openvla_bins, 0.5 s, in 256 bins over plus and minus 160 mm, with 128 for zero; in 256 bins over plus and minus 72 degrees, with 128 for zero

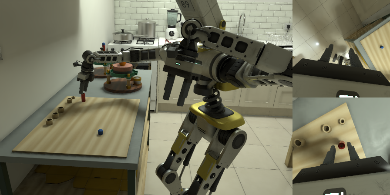R -368 -40 1436, -27 87 42, 26 -35 90, 38. L 83 5 754, -26 95 17, -63 -30 71, 50. Base. Camera 575, 2 -93 -37

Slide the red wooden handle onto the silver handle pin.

126 144 135 127 128 128 87 128 128 128 128 128 128 116 128 128 128
